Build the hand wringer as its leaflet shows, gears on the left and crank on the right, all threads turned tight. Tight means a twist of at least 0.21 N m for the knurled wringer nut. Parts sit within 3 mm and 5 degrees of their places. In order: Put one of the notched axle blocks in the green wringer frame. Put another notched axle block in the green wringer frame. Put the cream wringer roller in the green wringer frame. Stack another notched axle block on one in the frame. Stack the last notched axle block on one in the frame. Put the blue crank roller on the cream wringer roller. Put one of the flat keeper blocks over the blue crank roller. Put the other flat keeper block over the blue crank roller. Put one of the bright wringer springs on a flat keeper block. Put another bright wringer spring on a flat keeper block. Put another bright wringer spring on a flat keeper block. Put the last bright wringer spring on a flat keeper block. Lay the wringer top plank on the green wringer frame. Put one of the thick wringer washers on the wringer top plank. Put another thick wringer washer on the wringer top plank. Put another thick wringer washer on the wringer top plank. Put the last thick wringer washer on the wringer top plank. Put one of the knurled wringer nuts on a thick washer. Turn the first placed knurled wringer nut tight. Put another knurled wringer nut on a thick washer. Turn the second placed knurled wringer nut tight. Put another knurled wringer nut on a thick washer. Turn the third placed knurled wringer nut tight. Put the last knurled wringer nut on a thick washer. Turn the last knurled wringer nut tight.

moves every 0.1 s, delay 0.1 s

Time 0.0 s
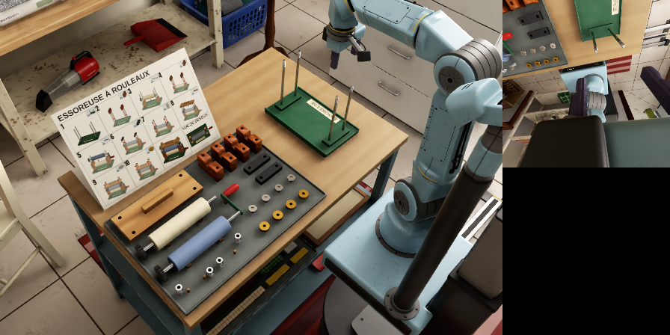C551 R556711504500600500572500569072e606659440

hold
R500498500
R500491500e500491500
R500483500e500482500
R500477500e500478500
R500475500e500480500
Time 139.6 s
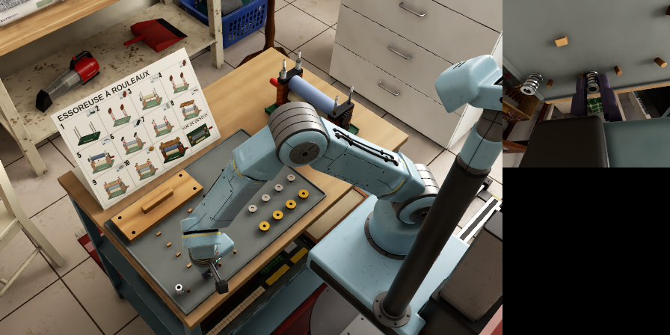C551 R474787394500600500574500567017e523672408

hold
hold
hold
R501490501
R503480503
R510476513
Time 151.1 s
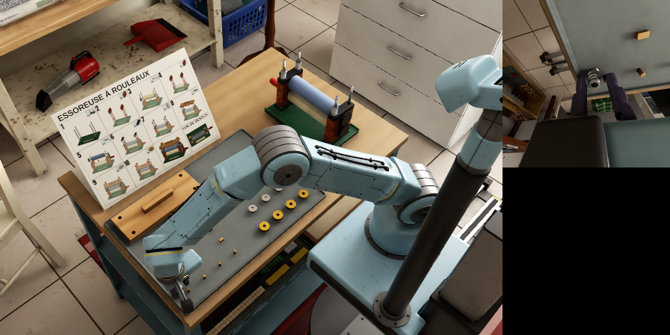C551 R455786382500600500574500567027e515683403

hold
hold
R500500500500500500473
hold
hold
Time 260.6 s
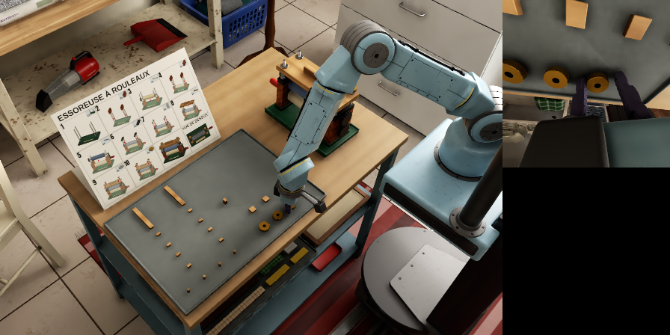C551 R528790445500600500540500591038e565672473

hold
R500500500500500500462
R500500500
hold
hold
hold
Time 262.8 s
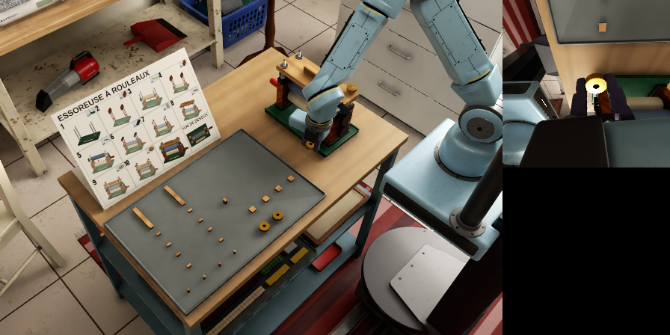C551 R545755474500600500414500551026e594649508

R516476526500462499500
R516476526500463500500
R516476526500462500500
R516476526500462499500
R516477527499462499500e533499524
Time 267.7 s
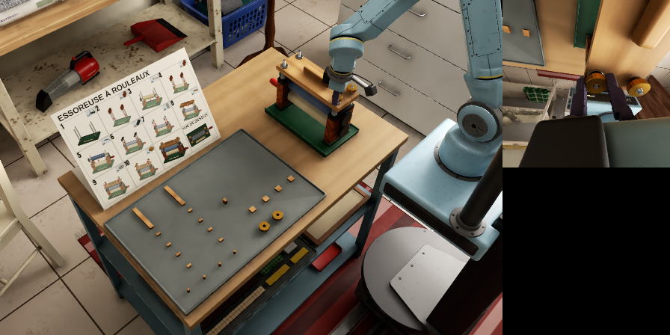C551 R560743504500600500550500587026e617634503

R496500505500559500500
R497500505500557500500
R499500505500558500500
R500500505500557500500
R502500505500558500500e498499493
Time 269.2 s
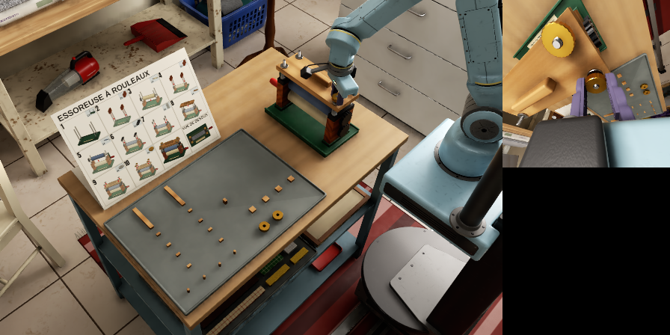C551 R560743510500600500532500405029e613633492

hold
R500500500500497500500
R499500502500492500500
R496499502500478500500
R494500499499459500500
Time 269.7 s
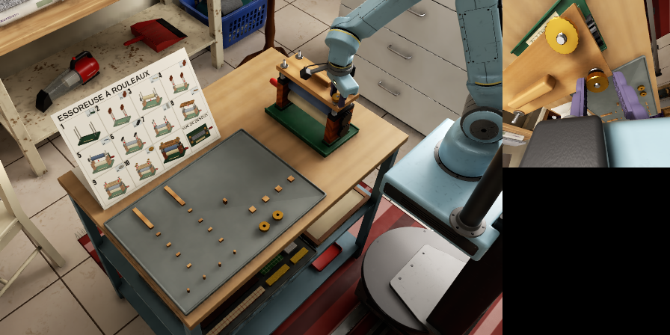C551 R560743510500600501541500409036e613633492

R494500495500446500500
R495500493500442500500
R496500492500442500500
R498500492500443500500
R501500491500442500500e505501512
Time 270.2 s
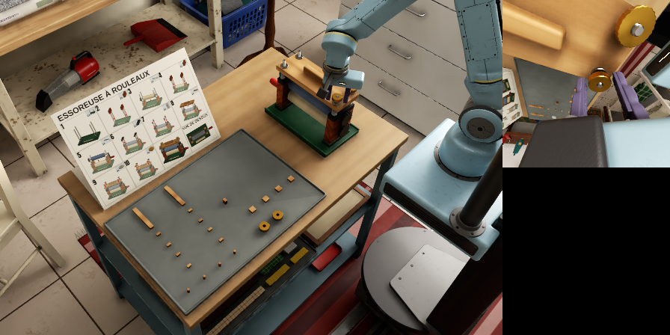C551 R557743507500600500599500487036e613634497

R503500491500442500500
R504500493500442500500
R505500493500443500500
R507500495500443500500
R508500496500441500500
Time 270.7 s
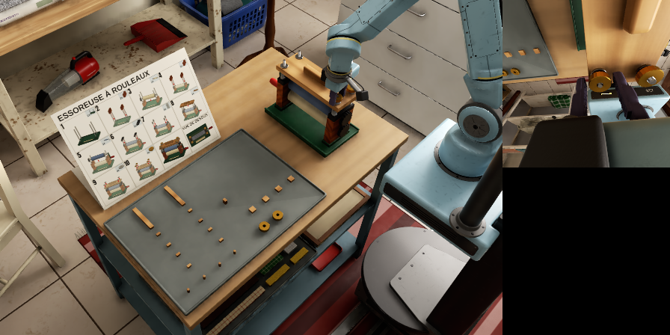C551 R559743503500600500556500583036e616634502

R508500498500442500500
R509500500500443500500e509503516
R508500502500445500500e510503518
R507500504500445500500e509504518
R507501504500445500500e509505518
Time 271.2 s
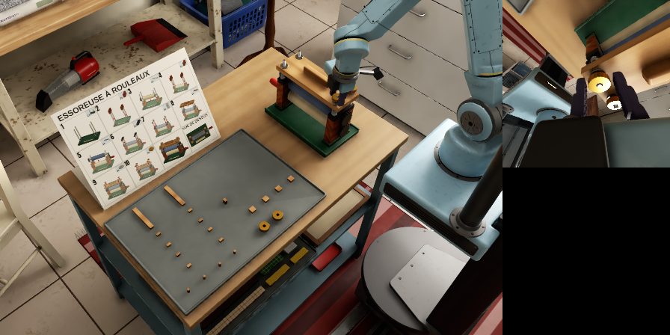C551 R563743503500600500453500588036e621635510

R506501506500446500500e508506520
R504500507500446500500
R502500508499446500500
R501500508499447500500e507512526
R499500508500448500500e506515529
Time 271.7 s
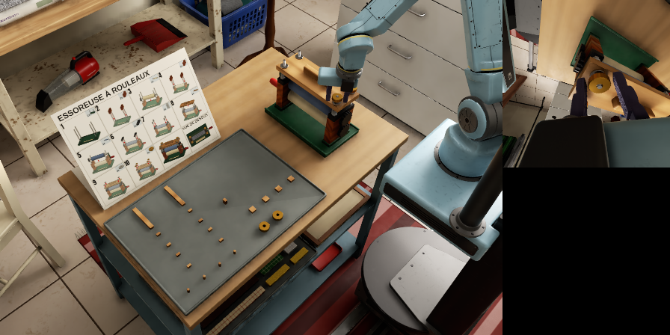C551 R566743506500600500400500504036e625639521

R498500507500449500500e504515527
R497500507500450500500e502514523
R495500506500450500500e500515521
R495501504500455500500e499518522
R495501501500468500500e497514516
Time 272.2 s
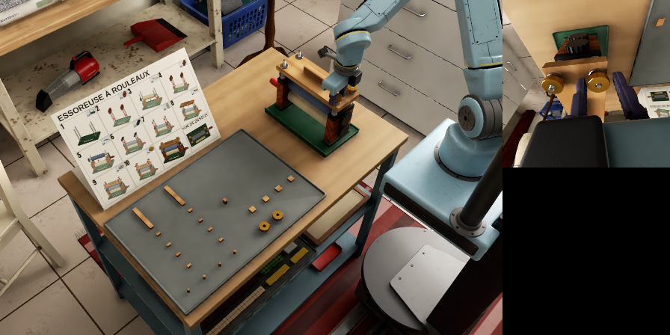C551 R564743510500600500439500421036e627647535

R496500499500480500464
hold
R500500499500498499500
hold
hold
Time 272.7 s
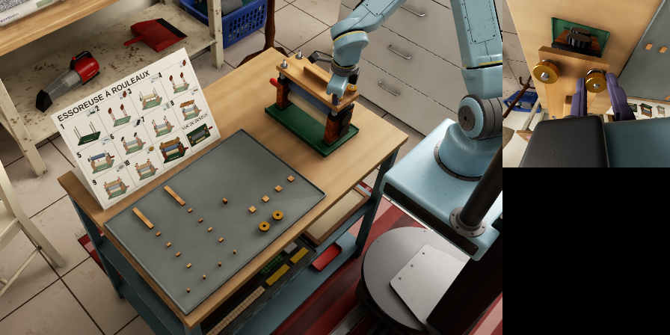C551 R563743510501600501461501408026e626650539

hold
R501500499500510500500
R503500498500530500500
R504500496500545500500
R503500495500550500500
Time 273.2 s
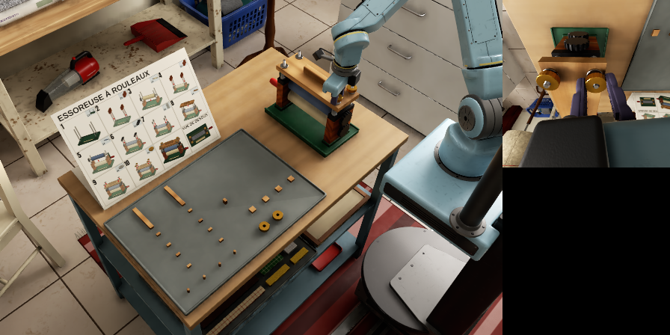C551 R563743509501600500436501423026e626649537

R503500494500550500500
R502501494500550500500e497483473
R501500494500551500500e496483470
R500500494500552500500e495487474
R498500494500554500500e494490477
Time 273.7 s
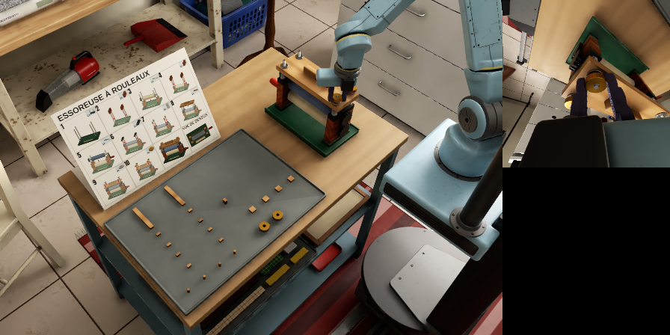C551 R564743506500600500400500510026e625640524

R497500494501555500500e493491478
R496500494501556500500
R495500495500555500500
R495500497500554500500
R494500498500555500500
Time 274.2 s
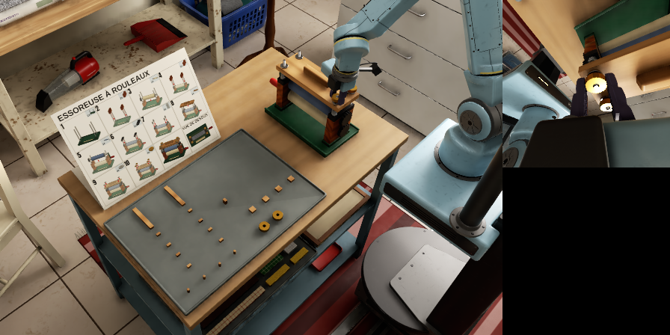C551 R563743504500600500459500591026e621636512

R494500499500556500500
R494500500500558500500
R494500502500558500500
R495500503500558500500e493500490
R495500504500558500500e494500492
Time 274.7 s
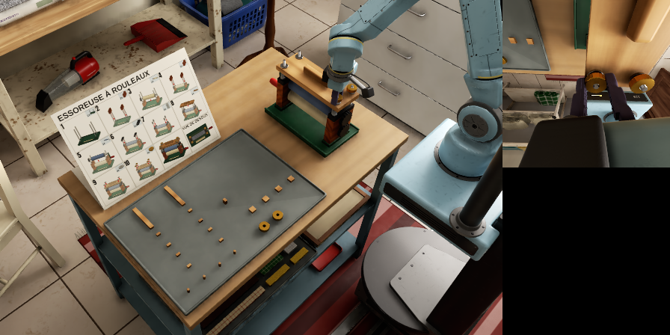C551 R559743504500600500560500580026e617634503

R496500505500559500500
R498500505500558500500
R499500506500558500500
R501500506500558500500
R502500505500559500500
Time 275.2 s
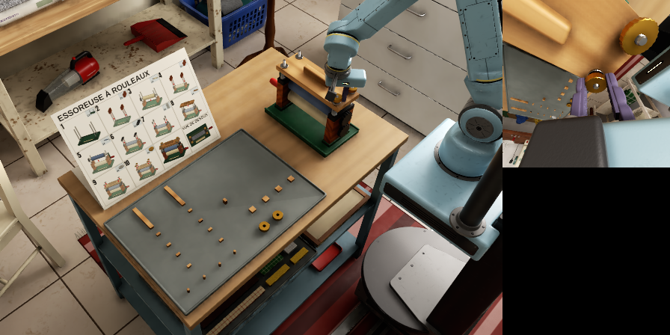C551 R558743507500600500599500483026e614634498

R503500505500558500500
R504500504499554500500
R504500502499547500500
R503500501500534500500
R501500500500516500500
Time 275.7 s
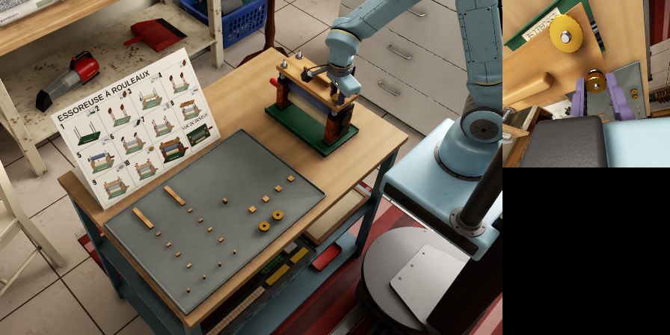C551 R560743510500600500541500409026e613633492

R500500500500505500500
hold
hold
R499500499500499500510
hold
hold
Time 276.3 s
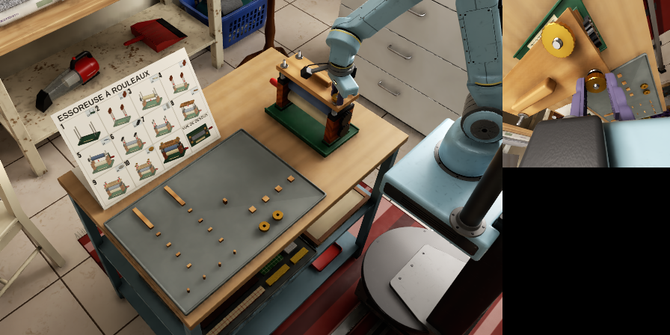C551 R560743510500600500532500405026e613633491

hold
R500500500500498500500
R499500502500493500500
R497500502500482500500e501502509
R495500499500463500500
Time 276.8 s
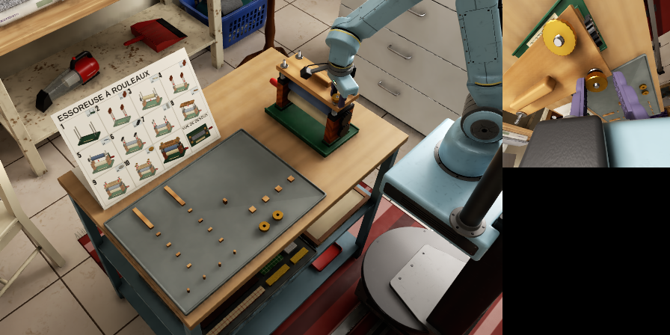C551 R560743510500600501536501407036e613633491

R494500496500448500500
R494500493500442499500
R496500493500442499500
R498500492500441500500
R500500491500441500500
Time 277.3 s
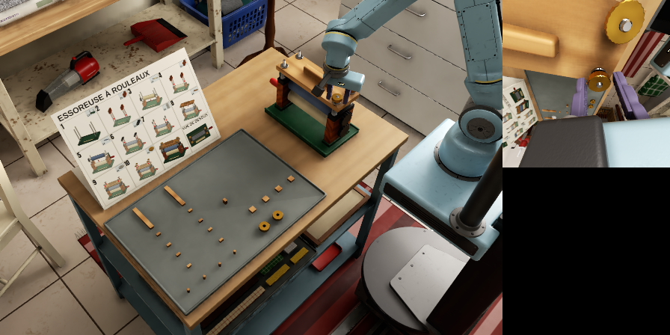C551 R557743508500600500596500472036e613634497

R501501491500442500500
R503501492500442500500e505501513
R506500493500442500500e507501514
R507500495500442500500
R508500496500442500500
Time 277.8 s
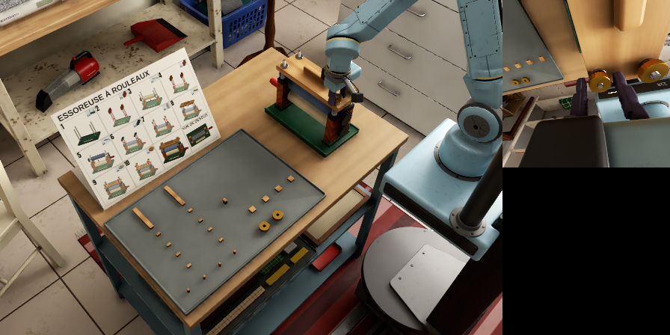C551 R558743503500600500568500574036e616634503

R508500497500442500500
R509500499500444500500
R508500501500445500500
R507500503500444500500e509505519
R507500505500444500500e509506522
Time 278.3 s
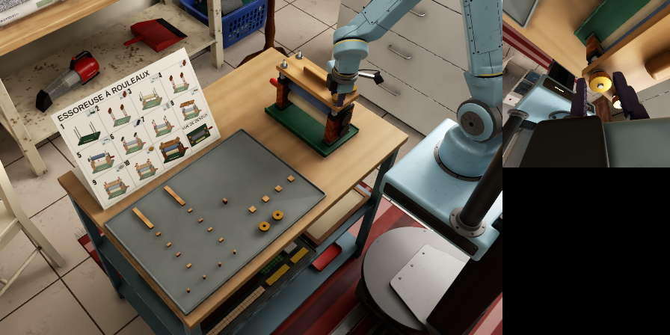C551 R563743502500600500467500594036e620635509

R506500507500445500500
R505501507500445500500
R503501507500446500500
R501500508500447500500e507513527
R499500508500447500500e506517531
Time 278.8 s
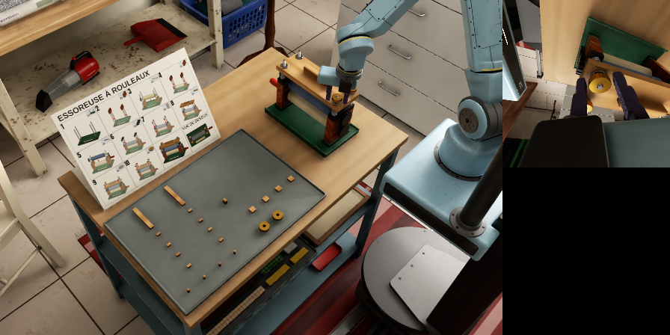C551 R566743505500600500402500519036e625639521

R498500508500450500500
R497500507500449500500
R496500506500449499500
R495501504500454499500e498518524
R494501501499465500500e497516520
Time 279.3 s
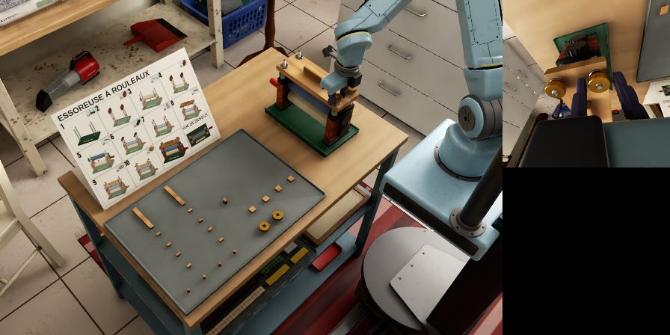C551 R564743510500600501430501429036e627646534

R496500500499478500464e497509509
R498500498500489500500e498504503
hold
hold
hold
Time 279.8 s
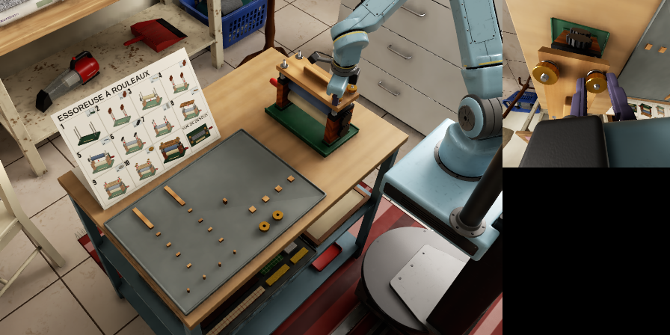C551 R563743510500600500461500408027e626651540

hold
R500500500500507500500
R502500498500526500500
R503500496500543500500
R503500495500549500500
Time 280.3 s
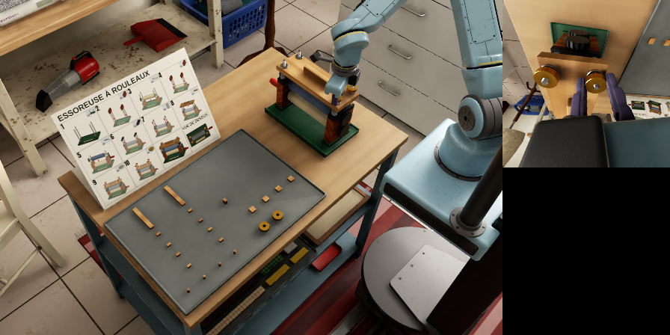C551 R563743509500600500446500416026e626650538

R503500495500550500500e499488483
R502501494500551500500e496481470
R501500494500553500500e493475456
R500500494501554500500
R498500494501555499500
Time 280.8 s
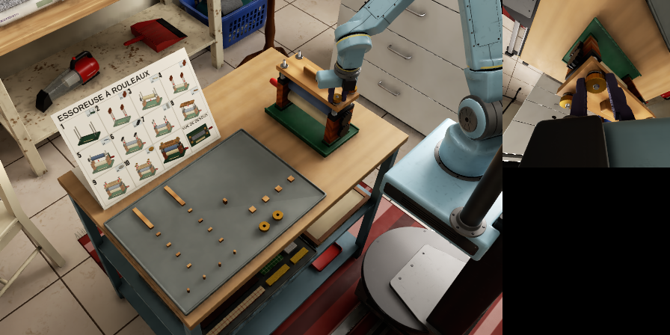C551 R564743507500600500400500497026e624640523

R497500494500555499500
R496500495500555500500
R495500495500556500500
R495500496500554499500
R494500498500555499500
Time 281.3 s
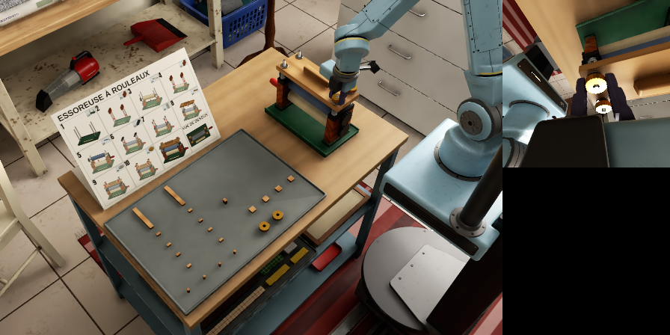C551 R563744504500600500448500585026e621635510

R494500499500556500500
R494500500500557500500
R494500501500558500500e494500490
R495500502500557500500
R496500504500557500500
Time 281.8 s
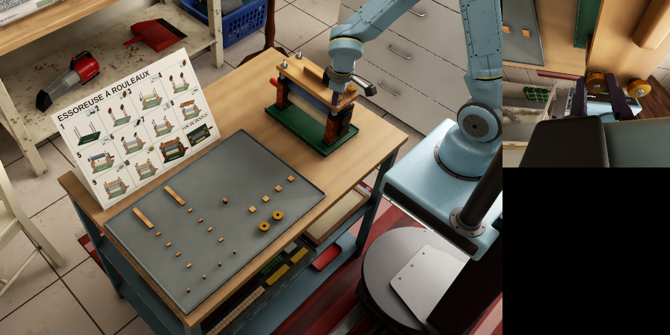C551 R560744504500600500550500587026e617634502

R497499504500558500500
R498499505500558500500
R499499505500559500500
R500499505500558500500
R502499505500558500500
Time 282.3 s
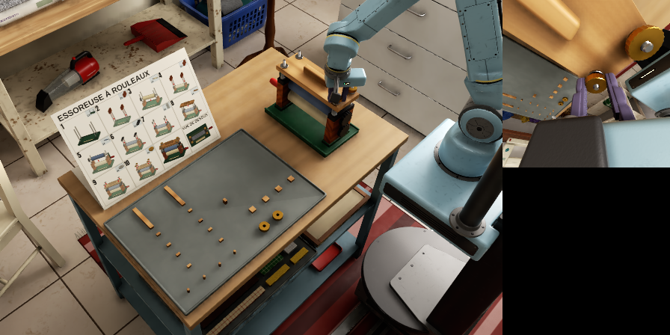C551 R558744507500600501600500496026e614634496

R503499505500559500500
R504499504500555500500
R504499502500547500500
R503499501500537500500
R501499500500520500500
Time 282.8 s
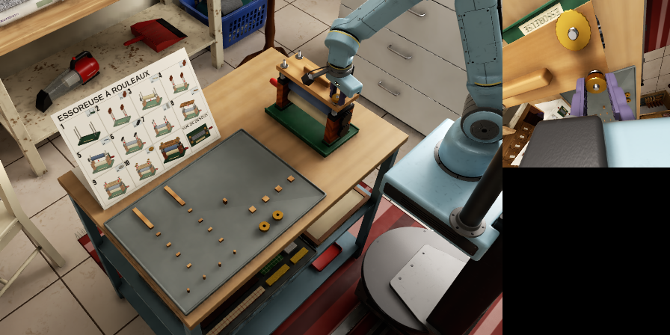C551 R560744509501600500549500413026e613633491

hold
hold
R499499499500500500510
hold
hold
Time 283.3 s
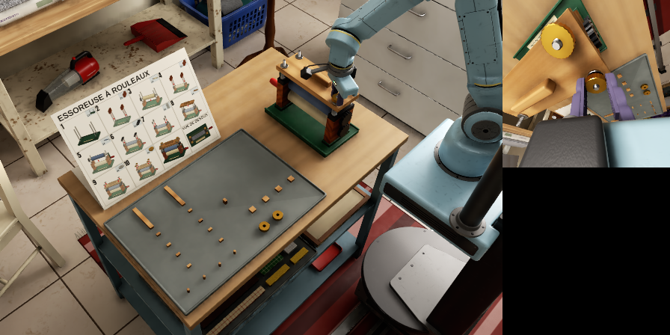C551 R560744510500600500532500405027e612633490

hold
hold
R500500501500495500500
R498500502499490500500e501501508
R496500501499475500500
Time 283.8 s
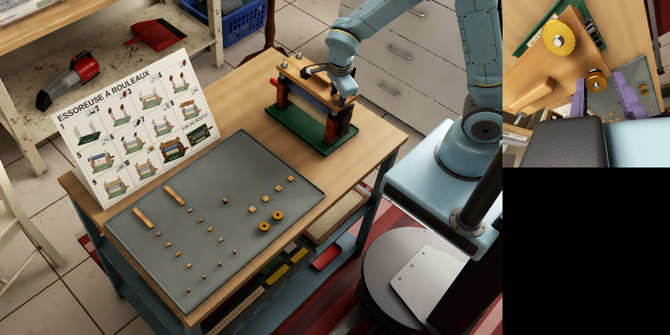C551 R560743510500600500536500407036e612633490

R494501498500456500500
R494501494500445500500
R495500493500441500500
R497500493500442500500
R499500491500441500500
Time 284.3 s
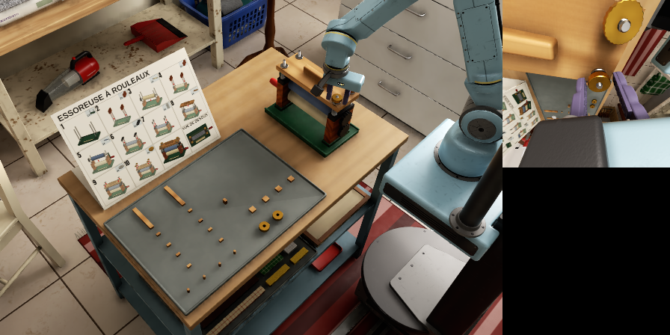C551 R557744508500600500595500469036e613634495

R500500491500441500500
R502500492500441500500e505500512
R504500492500442500500e506500513
R506501493500441500500e507500512
R508500495500441500500
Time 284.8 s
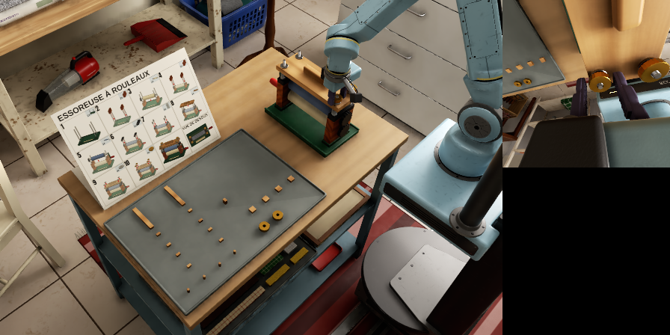C551 R558744503500600500569500572036e615634501

R508500497500442500500
R508500499500443500500
R509500500500444500500
R508500502500445500500
R507500503500445500500e509504519
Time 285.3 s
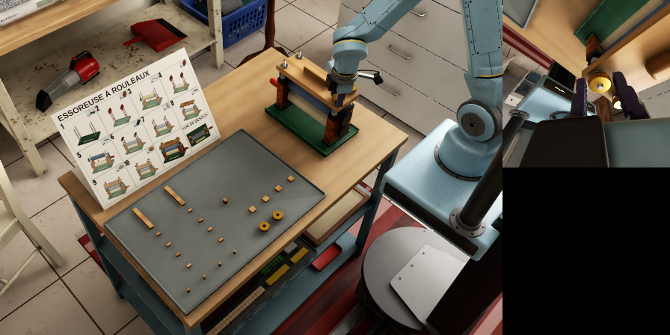C551 R563744502500600500468500595036e619634507

R506501505500445500500
R506500507500444500500
R504500507499446500500
R502500508499446500500
R501501508500447500500e506512526
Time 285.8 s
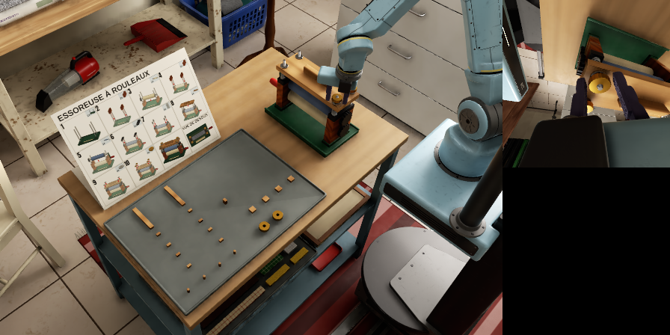C551 R565744505500600500402500521036e624637517

R499500508500447500500e505515530
R497500508500447500500e504516528
R496501507500449500500
R495501505500450500500e500517523
R495500503500459500500e499516522
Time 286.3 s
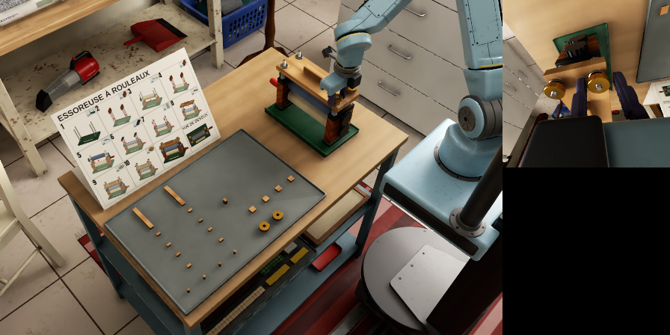C551 R564744509500600501430500429036e626645532

R495500500500471500464
R497500498500484500500
hold
hold
R500500500500500499500
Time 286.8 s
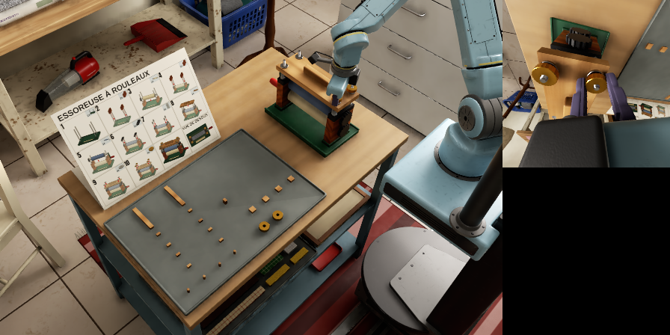C551 R563744510500600500461500408026e625650538

hold
R500500500500501500500
R501500498500515500500
R503500497500535500500
R503500495500548500500e499482475
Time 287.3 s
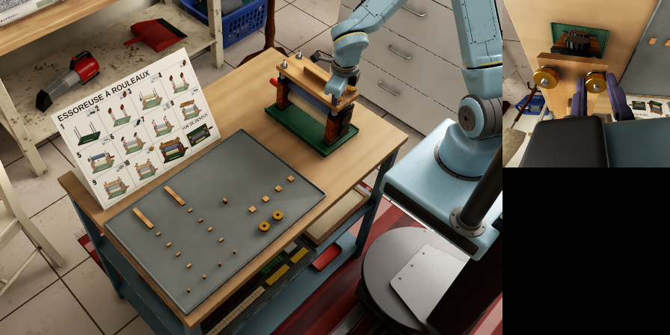C551 R563744509500600500446501416026e625649537

R503500494500553500500e496474459
R502500494500555500500e495477459
R501500493501554500500e496485469
R500500493501554500500
R498500493500556500500
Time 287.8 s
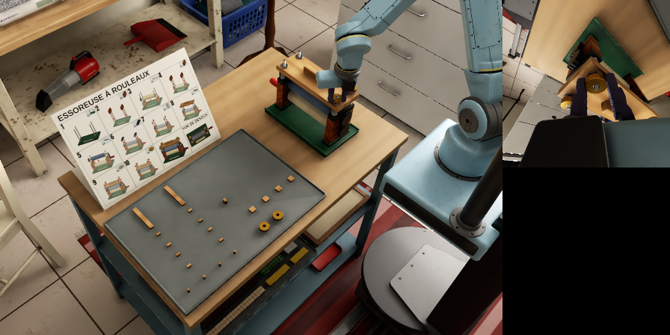C551 R565744506500600500400500501026e624639520

R497500494500555500500
R496500494500554500500
R495500495500555500500
R495500496500555500500
R494500497500554500500
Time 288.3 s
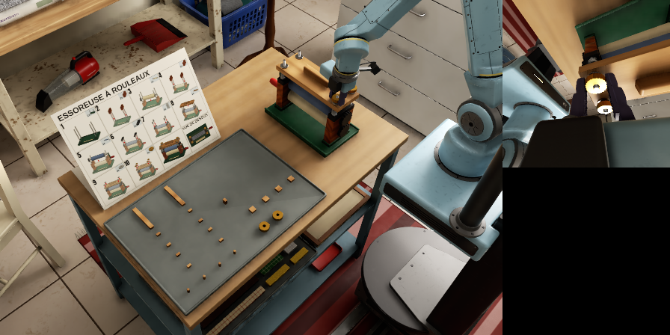C551 R563744504500600500450500587026e620635509

R494500498500557499500
R494500500500558499500
R494500501500558500500
R494499502500558500500e493500491
R495499503500558500500
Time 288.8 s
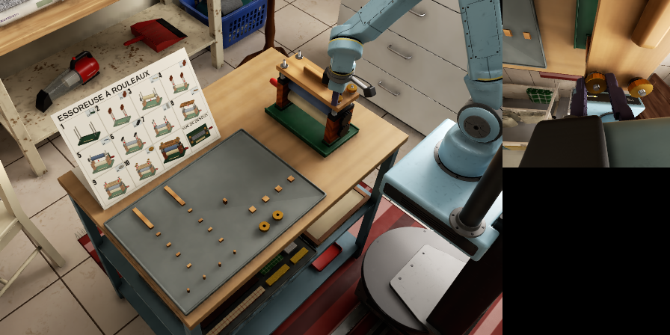C551 R559744504500600500552500585026e616634500

R496499504500559500500
R497499505500557500500
R499499505500558500500
R500499505500558500500
R501499505500558500500
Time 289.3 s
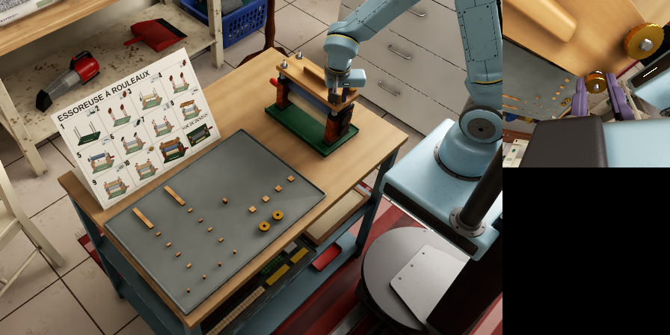C551 R558744507500600500600500491026e613634495

R503499505499557500500
R504499504499557500500
R504499503500551500500
R503499502500541500500
R502499501500525500500
